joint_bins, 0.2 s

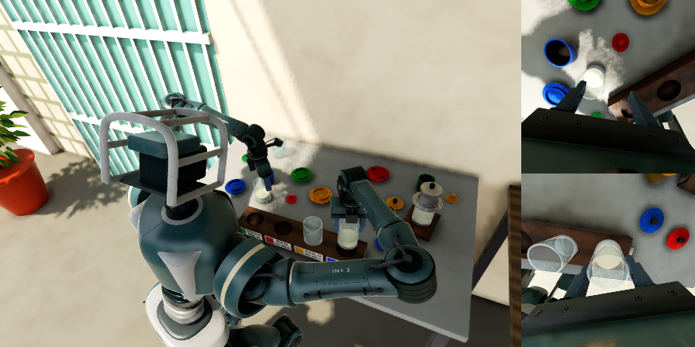R joints 116 54 -112 116 -77 83 18, 406 -226 140, 0 0 -100, 65 -76 0, 62. L joints 116 40 -112 118 -78 74 46, 396 133 132, 6 -3 -100, -46 -89 0, 76. Torso joints 326. Base. Camera -143 -558 964, 45 59 -67, 72 -69 -13

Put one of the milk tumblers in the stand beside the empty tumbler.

128 134 126 135 124 126 127 122 125 137 124 124 129 134 117 176 128 128 128 128
